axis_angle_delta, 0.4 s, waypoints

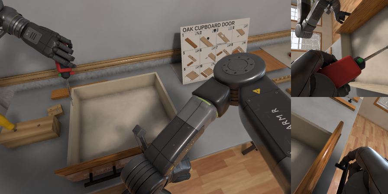R 235 -61 75, 21 6 -98, 36 -93 2, 57, tips 16 -5 124, 15 90 125, 7 45 63, -11 43 56, -22 42 51. L 487 316 281, 45 -35 -82, 58 82 -3, 15, tips 21 -32 123, 24 -74 126, 5 -49 112, -10 -37 102, -21 -40 100. Base. Head 5 48. Camera 89 10 583, 64 6 -77, 9 -100 0

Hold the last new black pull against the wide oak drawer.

right position: 0.0 0.0 0.0; gripper: 4.2; thumb: 0.0 2.8 0.1; index: 0.3 -2.7 -0.2; middle: 0.0 0.0 0.0; ring: 0.0 0.0 0.0; little: 0.1 0.0 0.0
left position: 0.5 -12.4 -8.9; rotation: -0.02 0.94 0.34 27.2; gripper: 0.1; thumb: -0.2 -2.4 -0.9; index: -0.1 1.1 -0.1; middle: 0.0 0.6 -0.5; ring: 0.0 0.6 -0.7; little: 0.1 0.1 -0.1
